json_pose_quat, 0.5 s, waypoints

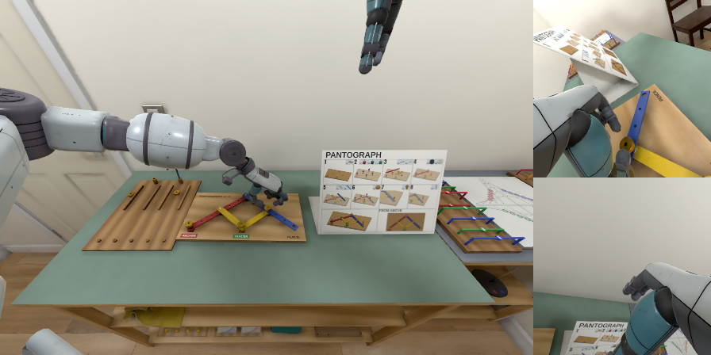R 689 -14 528, 0 0 -100, 99 -11 0, 119, tips 21 -14 152, 30 130 154, 6 130 155. L 642 185 61, 0 -2 -100, -34 94 -2, 19, tips 24 -31 134, 25 -86 135, 9 -54 92. Base. Camera 209 30 571, 73 27 -63, 35 -94 0
{"right": {"position": [0.689, -0.014, 0.528], "rotation": [0.001, 0.745, 0.667, -0.001], "gripper": 0.119, "thumb": [0.021, -0.014, 0.152], "index": [0.030, 0.130, 0.154], "middle": [0.006, 0.130, 0.155]}, "left": {"position": [0.642, 0.185, 0.061], "rotation": [0.002, 0.173, -0.985, 0.009], "gripper": 0.019, "thumb": [0.024, -0.031, 0.134], "index": [0.025, -0.086, 0.135], "middle": [0.009, -0.054, 0.092]}, "base": [0.000, 0.000, 0.000]}

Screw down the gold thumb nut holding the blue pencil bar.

{"right": {"rotation": [0.001, 0.744, 0.668, -0.001]}, "left": {"position": [0.639, 0.186, 0.042], "rotation": [-0.007, 0.175, -0.984, 0.004], "gripper": 0.014, "thumb": [0.024, -0.035, 0.132], "index": [0.026, -0.081, 0.134], "middle": [0.008, -0.054, 0.092]}}
